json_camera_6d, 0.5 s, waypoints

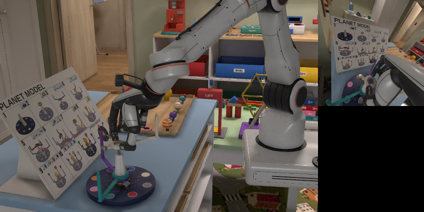R -109 110 1082, -21 96 21, -46 -28 84, 22, tips 24 36 155, 24 95 157, 9 64 89, -14 61 80, -31 59 72. Base. Camera 590, -2 -94 -33
{"arm": {"position": [-0.109, 0.110, 1.082], "rotation": [-0.863, -0.081, -0.499, -0.461, -0.281, 0.842], "gripper": 0.022, "thumb": [0.024, 0.036, 0.155], "index": [0.024, 0.095, 0.157], "middle": [0.009, 0.064, 0.089], "ring": [-0.014, 0.061, 0.080], "little": [-0.031, 0.059, 0.072]}, "base": [0.000, 0.000, 0.000]}

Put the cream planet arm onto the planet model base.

{"arm": {"position": [-0.108, 0.144, 1.096], "rotation": [-0.859, -0.077, -0.506, -0.469, -0.280, 0.838], "gripper": 0.007, "thumb": [0.025, 0.042, 0.153], "index": [0.025, 0.089, 0.156], "middle": [0.009, 0.063, 0.089], "ring": [-0.014, 0.062, 0.079], "little": [-0.030, 0.059, 0.072]}, "base": [0.000, 0.000, 0.000]}
